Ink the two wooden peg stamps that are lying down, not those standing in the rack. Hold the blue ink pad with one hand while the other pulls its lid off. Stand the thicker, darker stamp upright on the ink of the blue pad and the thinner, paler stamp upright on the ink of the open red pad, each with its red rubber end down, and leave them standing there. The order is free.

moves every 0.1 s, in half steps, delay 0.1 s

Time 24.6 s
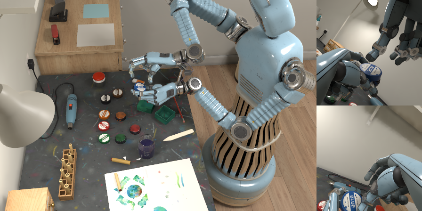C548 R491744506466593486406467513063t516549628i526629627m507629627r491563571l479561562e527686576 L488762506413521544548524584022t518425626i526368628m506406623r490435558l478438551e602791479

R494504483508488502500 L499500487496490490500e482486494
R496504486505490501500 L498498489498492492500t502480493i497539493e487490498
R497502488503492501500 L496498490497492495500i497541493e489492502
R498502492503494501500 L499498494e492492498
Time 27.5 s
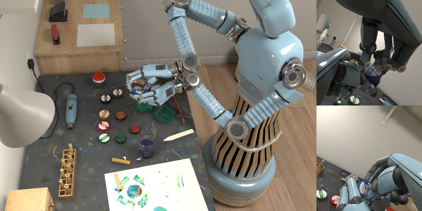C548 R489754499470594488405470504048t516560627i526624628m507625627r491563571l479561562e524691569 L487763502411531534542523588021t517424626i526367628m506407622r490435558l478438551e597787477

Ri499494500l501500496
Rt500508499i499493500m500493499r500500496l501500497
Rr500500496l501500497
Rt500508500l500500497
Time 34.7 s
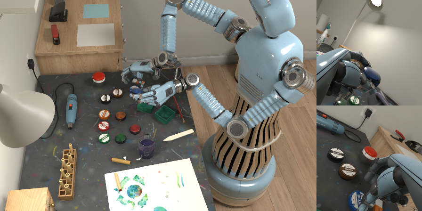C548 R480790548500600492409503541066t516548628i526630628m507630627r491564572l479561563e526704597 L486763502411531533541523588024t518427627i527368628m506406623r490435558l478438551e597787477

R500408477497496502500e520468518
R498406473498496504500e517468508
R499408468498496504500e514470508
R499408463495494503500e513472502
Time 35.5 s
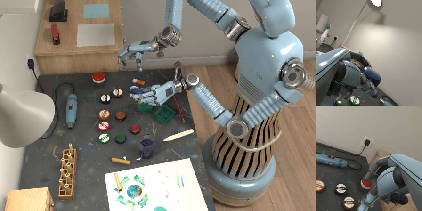C548 R479751533495599484406500533066t516548628i526630628m507630627r491564572l479561563e532690600 L486763502411531533541523588024t518427627i527368628m506406623r490435558l478438551e597787477

R499458440491490508500
R504480437493490507500
R513498433493492507500
R522508433493494504500e487492445
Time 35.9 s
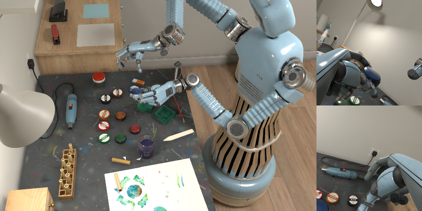C548 R479744517491597477404497526066t516548628i526630628m507630627r491564572l479561563e530687591 L486763502411531533541523588024t518427627i527368628m506406623r490435558l478438551e597787477

R529512436497496502500e489490443 Lt502483495i496534494
R532508445e491492447
R531502455498500501500e495492454
R523500469
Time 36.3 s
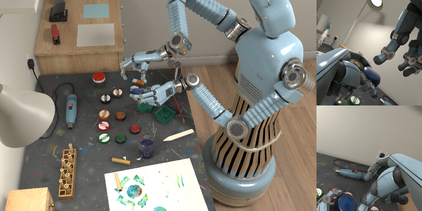C548 R485746506490596476403496525066t516548628i526630628m507630627r491564572l479561563e528686582 L486763502411531533541523588023t517427626i527368628m506406623r490435558l478438551e597787477

R516500481
R508500490
hold
hold
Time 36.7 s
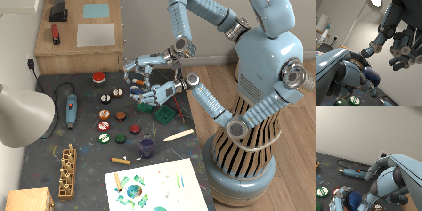C548 R488746502490596475403496525066t516548628i526630628m507630627r491564572l479561563e528685577 L486763502411531533541523588023t517427626i527368628m506406623r490435558l478438551e597787477

hold
R499506498503498501500
R500514496505498501500
R499524491505498501500
R498530489505498501500
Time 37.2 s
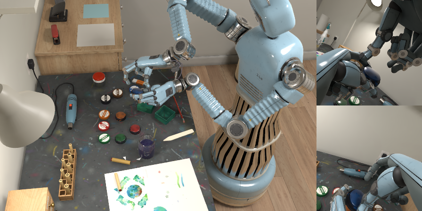C548 R487748501489597477403495524066t516548628i526630628m507630627r491564572l479561563e528685576 L486763502411531533541523588023t517427626i527368628m506406623r490435558l478438551e597787477

R498532489505498501500
R499528494503498501500
R500524496
R498520497
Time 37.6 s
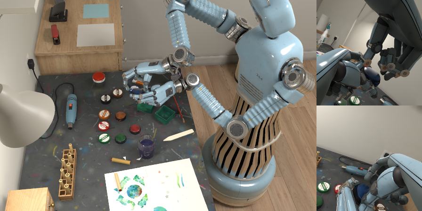C548 R487755500489597480403494522066t516548628i526630628m507630627r491564572l479561563e526688571 L486763502411531533541523588023t517427626i527368628m506406623r490435558l478438551e597787477

R498514497
R501508497
hold
hold
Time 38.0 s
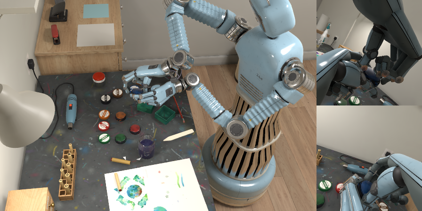C548 R486757499489597480403494522066t516548628i526630628m507630627r491564572l479561563e525690570 L486763502411531533541523588023t517427626i527368628m506406623r490435558l478438551e597787477

Rt500506500i500494500m500494500
Rt500512500i500488500m500488501
Rt500512500i500488500m500488501
Rt500511499i500488500m500488500
Rt500499500i499500500m500500499 Li497536493
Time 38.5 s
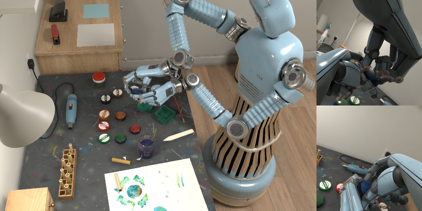C548 R486757499489597480403494522047t516557628i526621628m507621628r491564572l479561563e525690570 L487763502411531533541523588023t517427626i527368628m506406623r490435558l478438551e597787477

Rt501502500i499499500m500499499r500499498l501500498
Rt501505500i499497499m500497498r500499496l501500496 Li497534493
Rt501507500i499495499m500495499
Rt500508499i499493499m499493499r500500496l501500496
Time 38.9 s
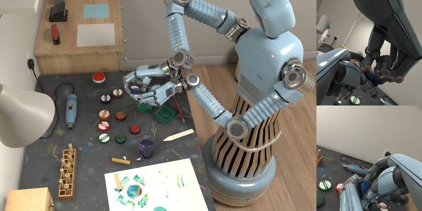C548 R486757499489597480403494522048t516557628i526621628m507621627r491563570l480561561e525690570 L487763502411531533541523588023t516427626i528368627m506406623r490435558l478438551e597787477

Rt500508500r500500496l501500497
Rl501500497 Lt504485496i496533495m501499501
Rr499500496l500500497
Rr499500496l500500497
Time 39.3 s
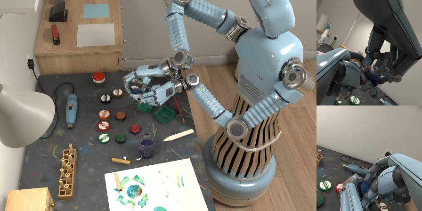C548 R486757499489597480403494522046t516559628i526621627m506621627r491562565l480561556e525690570 L487763502411531533541523588023t516427626i528368627m506406623r490435558l478438551e597787477

Lt502489497i496524498m500499500
Rr500500496l500501497 Lt501496499i499508500
Lt500501499i500499500
Lt500503500i500497500m500497500
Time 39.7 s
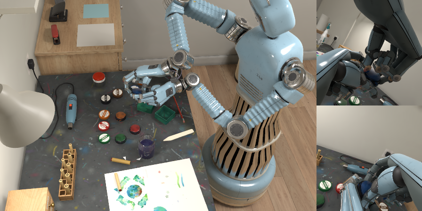C548 R486757499489597480403494522046t515559628i526621627m506621627r490562561l479562553e525690570 L487763502411531533541523588025t517427627i528367627m506405624r490435558l478438551e597787477

Rr499502499l500500499 Lt500504500i500496500m500495500
Lt500522501i499485500m500471502r500501506l501501505
Lt500533500i498481500m500457501r500501505l501501504
Rr500502499 Lt500531500i498486500m500465502r500501509l501501508
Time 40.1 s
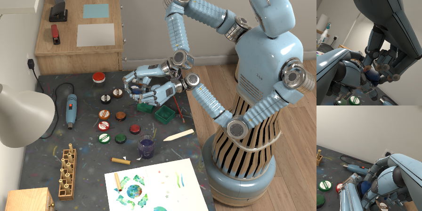C548 R486757499489597480403494522046t515558628i525620627m506620627r490563559l478562551e525690570 L487763502411531533541523588052t516441627i528355627m506388626r490436561l478438553e597787477

Lt500513500i498499500m500485501r500500505l501500504
Lt500501500i499507500m500500501r500499505l500499504
Lt500495500i500510500r500500503l501500502
Li500510500r500500503l501500502
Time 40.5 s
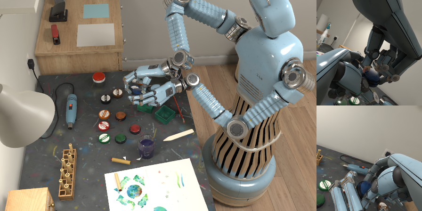C548 R486757499489597480403494522046t515558628i525620627m506620627r490565558l478562551e525690570 L486763502411531533541523588088t516461627i526350627m506363627r490436567l479439559e597787477

Li500510500
Li500509500r500500502l501500502
Lr500500502
L502498496
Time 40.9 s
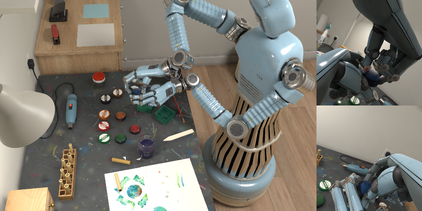C548 R486757499489597480403494522046t515558628i525620627m506620627r490565558l478562551e525690570 L486763502411531533541523588077t516457628i526362627m506365627r491437570l479439561e597787477

L506498491
L517498482
L531498474
L546496467e533514466
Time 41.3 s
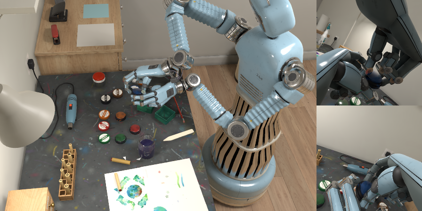C548 R486757499489597480403494522046t515558628i525620627m506620627r490565558l478562551e525690570 L489762499411531533541523588075t516457628i526365627m506365627r491437571l479439562e600789474

R501500502 L555492459e539512453
R496508505503496501500 L559492447e544508438
R490516511504490500500 L562492436e551508434
R482528520504482500500 L563490426e561506435
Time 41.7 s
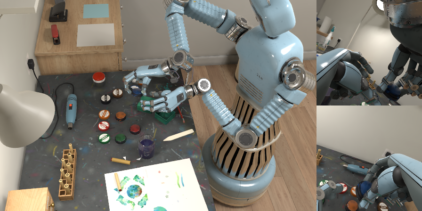C548 R486758499489598481402493521046t515558628i525620627m506620627r490565558l478562551e525690571 L500761490411531533541523588075t516457628i526365627m506365627r491437571l479439563e607791466

R475538532507476500500 L563490419e568502435
R467552539510470501500 L563490419e573498435
R462558542512466500500 L562490418e576492437
R462560545511466498500 L560488419e579486438
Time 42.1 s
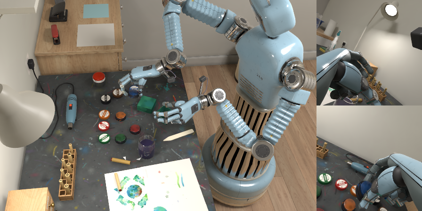C548 R481767505492599485400493503046t515558628i525620627m506620627r490565558l478562551e524694581 L513759473411531534541523588075t516457628i526365627m506365627r491437571l479439563e621791451

R463560546511464498500 L563488419e584478442
R460562546512464500500 L563490419e590472445
R462560545510466501500 L562490418e594464447
R466554540510468501500 L562490418e598458454
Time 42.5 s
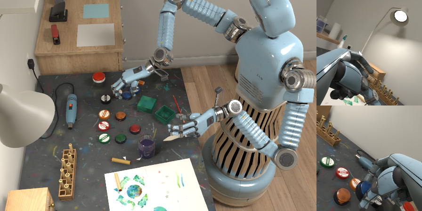C548 R472780515497600493403495475046t515558628i525620627m506620627r490565558l478562551e525700593 L527757455411531534541523588075t516457628i526365627m506365627r491437571l479439563e640786438

R470546535507472500500 L562488418e601450462
R478532525504482500500 L562488418e602444468
R487520517503490501500 L563490419e601440478
R495508508503494501500 L559490424e593438488
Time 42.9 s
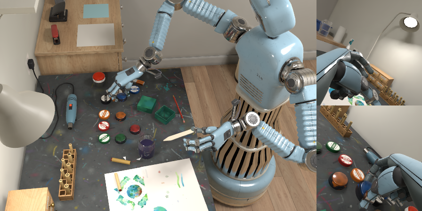C548 R466791523498600498411498455046t515558628i525620627m506620627r490565558l478562551e526704599 L542754435411531534542523588075t516457628i526365627m506365627r491437571l479439563e668771428

Rt499507499i500494500m501494500 L553490430
L540492447
L528496464
L513498483
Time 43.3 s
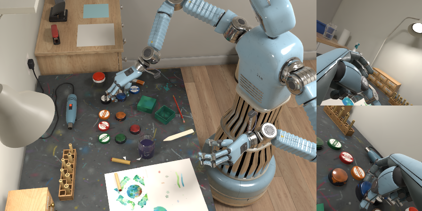C548 R465792524498600499411498454046t514557627i526619627m507620627r490565558l478562551e526704599 L553753422411531534542523588075t516457628i526365627m506365627r491437571l479439563e682762428

hold
hold
hold
R499506498
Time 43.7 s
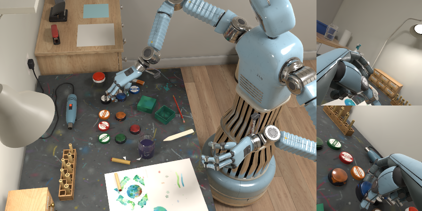C548 R465792524498600499411498454046t514558627i526619627m507620628r490565558l478562551e526704599 L554752420411531534541523588075t516457628i526365627m506365627r491437571l479439563e683762428

R499514498t502508500
R499526498498500501500
R502534499
R502538499
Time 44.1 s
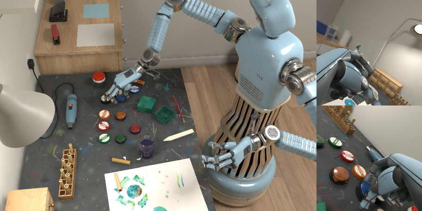C548 R465796524498600499411497454046t515558627i526620627m507620628r490565558l478562551e525708598 L554752420411531533541523588075t516457628i526365627m506365627r491437571l479439563e683762428

R499532498e492516486
R500524500
R503516501
R501512502
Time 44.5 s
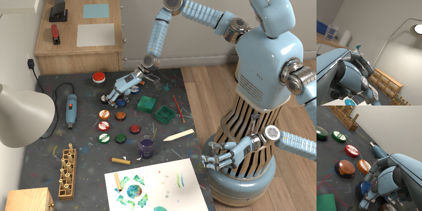C548 R465802523497600499411497454046t515558627i526620627m507620628r490565558l478562551e523711596 L554753420411531533541523588075t516457628i526365627m506365627r491437571l479439563e683762428

R500506500t500506500i499496500m500496500
Rt500502500i500499500m500499500
Rt500499500i500501500m500501500
Rt500497500i500503500m500503500
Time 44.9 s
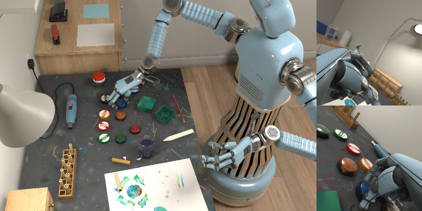C548 R465804523497600499411497454046t515557627i526620627m507620628r490565558l478562551e523712596 L554752420411531533541523588075t516457628i526365627m506365627r491437571l479439563e683762428

Rt500495500i500505500m500505500
Rt501491501i500509500m500509500r500497504l501498504
Rt501491500i500507500m500506499r500497506l501499504
Rt501492500i499503500r500500507l502499508
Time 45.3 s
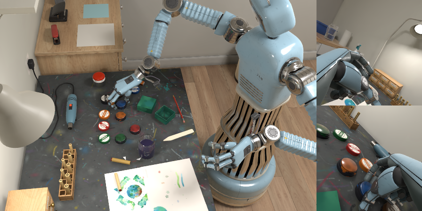C548 R465804523498600499411497454056t515553628i526626628m507626628r490564559l478562552e523712596 L554752420411531533541523588075t516457628i526365627m506365627r491437571l479439563e683762428

Rr500500505
Rt501497500l501501504
Rr500500503l501500502
Rt501499500r500500503l501500502
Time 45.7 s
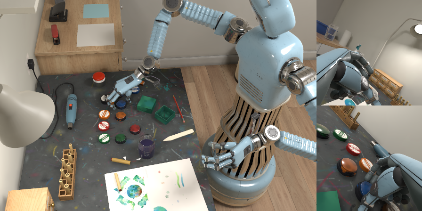C548 R465804523498600499411497454067t516545628i525629628m507629627r491563567l479561560e523712596 L554752420411531533541523588075t516457628i526365627m506365627r491437571l479439563e683762428

R500502500t500501500l501500502
R500500500r500500503l501500502
R500494500t500502500
R501484502t500502500r500500502
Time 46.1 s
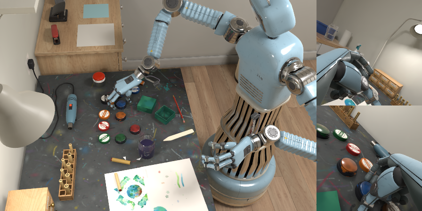C548 R465804523498600499411498454067t516546628i525629628m507629627r491563570l479561562e523712596 L554752420411531533541523588075t516457628i526365627m506365627r491437571l479439563e683762428

R504464502t500503500
R507444503
R510430505
R513426506e525454525
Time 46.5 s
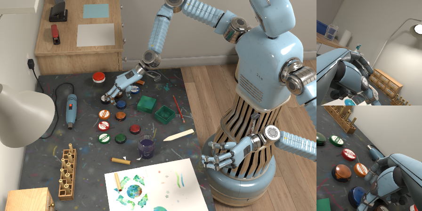C548 R466795524497600499411497454064t516549628i525629628m507629627r491563571l480561563e525707598 L554752420411531533541523588075t516457628i526365627m506365627r491437571l479439563e683762428

R513440506e521462520
R509460504
R504480502
hold
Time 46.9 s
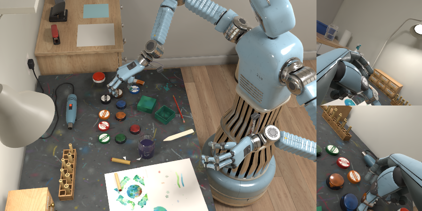C548 R468783525497600499411497454064t516549628i525629628m507629627r491563571l480561563e530700603 L554752420411531533541523588075t516457628i526365627m506365627r491437571l479439563e683762428

hold
R500498500
R501496502 L500506500e496536516
R501496502e504508507 L500516500e490578534
Re504514510 L500526500e486598542
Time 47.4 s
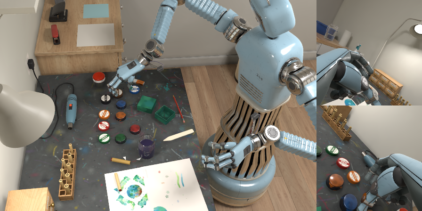C548 R469783525498600499411497454064t516549628i525629628m507629627r491563571l480561563e530700604 L554753420411531533541523588075t516457628i526365627m506365627r491437571l479439563e682770431

Re505520511 L500530500e480598540
Re506526513 L500532500500500500500e477596540
Re507530515 L500534500e475592539
Re506530513 L500534500e475584536
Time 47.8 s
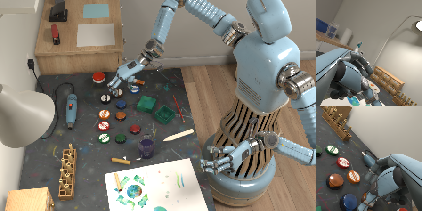C548 R468783525498600499411497454064t516549628i525629628m507629627r491563571l480561563e531704606 L553760420411531534541523588075t516457628i526365627m506365627r491437571l479439563e679786438

Re505530511 L501530502500500500500e474576535
R500500500e504526510 L501524502e474566535
R500502500e501520506 L501516502e475554532
Re499510503 L501508502e476542529
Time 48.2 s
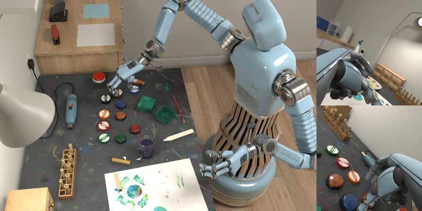C548 R468783525497600499411497454064t516549628i525629628m507629627r491563571l480561563e532711609 L553767420411531534541523588075t516457628i526365627m506365627r491437571l479439563e673803446

Le481526523
hold
hold
hold
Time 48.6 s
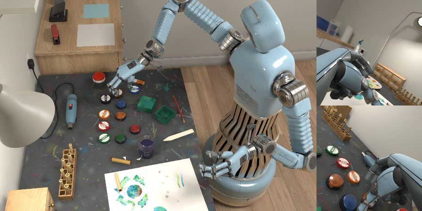C548 R468783525497600498411497454064t516549628i525629628m507629627r491563571l480561563e532712609 L554767420411531534541523588075t516457628i526365627m506365627r491437571l479439563e669809450

R500500500 L500500500
Rt500499500i500501500m499499500
Rt499494501i498508501m499486498
Rt499484501i495517501m498466489
Rt500479499i493522500m499449469
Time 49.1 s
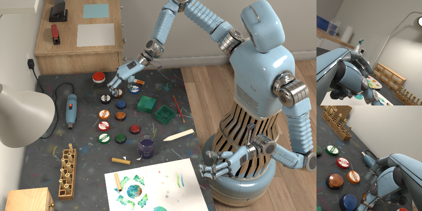C548 R468783525497600499411497454066t516543629i523637629m506614624r491563571l480561563e532712609 L554767420411531534541523588075t516457628i526365627m506365627r491437571l479439563e669809450

Rt500479498i493518499m501457464
Rt500486497
hold
Rm501496491
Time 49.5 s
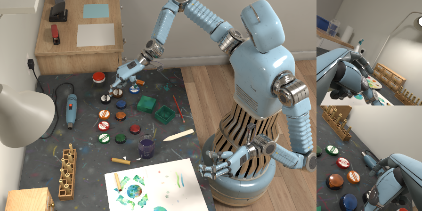C548 R468783525497600499411497454074t516523627i516655628m507571589r491563571l480561563e532712609 L554767420411531534541523588075t516457628i526365627m506365627r491437571l479439563e669809450

hold
Rt501500500
Rt501502500i500497500
R499500491501498502500t500507502i500488500
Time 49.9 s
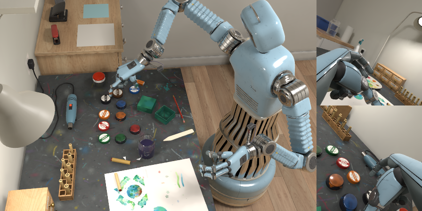C548 R468783525497600499411497454072t516523627i516655628m507569582r491563571l480561563e532712609 L554767420411531534541523588075t516457628i526365627m506365627r491437571l479439563e669809450

R498502478502494503500t500510501
R496504458505486504500t500510500i500489500e480502470
R493504439509480506500t500510499i500489499e472502458
R491506421511476510500t500510500i500489500e466496436
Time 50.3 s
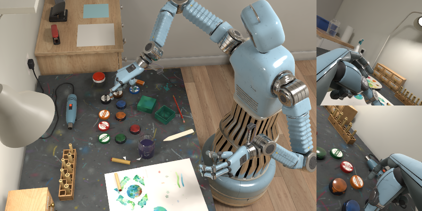C548 R467783519495600501415496447054t517534628i516641628m507569582r491563571l480561563e530712605 L554767420411531534541523588075t516457628i526365627m506365627r491437571l479439563e669809450

R491506405510472513500i500489499e466492425
R492506399512468512500t500505499i500488500e468494417
R491506400512468512500t500505498i500488500e473496413
R490506399510468513500t500506499i500488500e479496412
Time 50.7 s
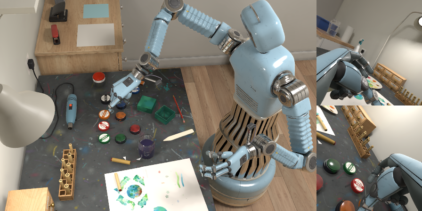C548 R465785498486599508429496430039t516542628i517626627m507569582r491563571l480561563e522710589 L554767420411531533541523588075t516457628i526365627m506365627r491437571l479439563e669809450

R490506399510468513500t500511500i500488500
R491506400513468513500t500512500i500495500
R489506401513468513500t499512499i499495500
R488506400510468513500t499512499i500497500e497518406
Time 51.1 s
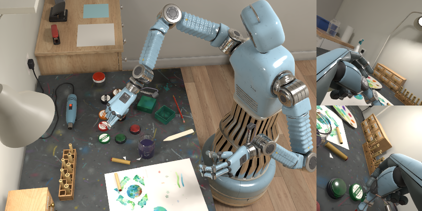C548 R462787474473595513451499413021t517555628i516614627m507570582r491563571l480561563e519709562 L553767420411531533541523588075t516457628i526365627m506365627r491437571l479439563e669809450

R489506401510468513500t499512499e497534415
R488508407510470513500t499501500i501497500m500499499e500542420
R488510411510472513500t499502500i500499500m500499500e498562431
R489512429508478509500t499504499e498566447
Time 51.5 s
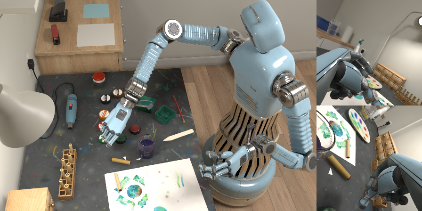C548 R459788455464592514470503405013t517561627i517611627m507570582r491563571l480561563e518715548 L554768420411531533541523588075t516457628i526365627m506365627r491437571l479439563e669809450

R491516451504484507500t499504499i500501500e500556462
R495514473501490506500t499504499i500501500e500536474
R497514488t499500500i500499500e502520487
R498508497500498500500t499501500i500497500m500498497r499500498l500500498e501508495
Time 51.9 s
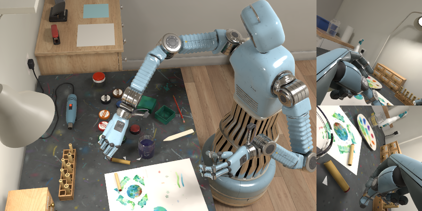C548 R458792445458590514480505402010t517564627i517611627m507570582r491563571l480561563e518727539 L553767420411531534541523588075t516457628i526365627m506365627r491437571l479439563e669809450

Ri500499500m500498500r499500500l501500500e500504500
Rt499503500i500499500m500498497r499500498l501500498
Rt499503499i500502500m500499500r500500502l501500501
hold
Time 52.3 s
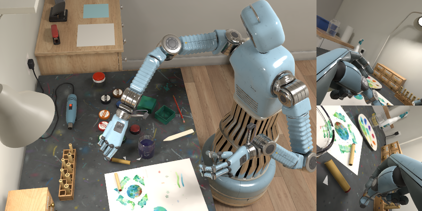C548 R458792445458590513481505402008t517565627i517609627m507570581r490563570l479561562e518729538 L553767420411531534541523588075t516457628i526365627m506365627r491437571l479439563e669809450

R506502499
R515504498t499501500
R529508494499500503500
R540516492
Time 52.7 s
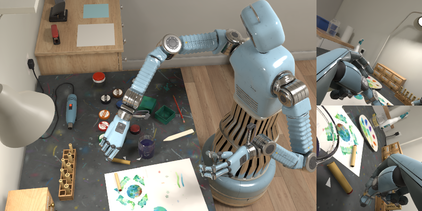C548 R461794445458590513480505402008t517566627i517611627m507570581r491563572l479560563e519726538 L553768420411531534541523588075t516457628i526365627m506365627r491437571l479439563e669809450

R547520492
R547522492e507482493
R538522493t500500499
R524524497
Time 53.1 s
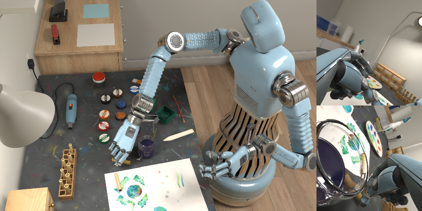C548 R470799443457589513481505402008t517566627i517611627m507570581r491563572l479560563e520722536 L554768420411531534541523588075t516457628i526365627m506365627r491437571l479439563e669809450

R513520499
R506518499m499500500
R500514500
R499510503
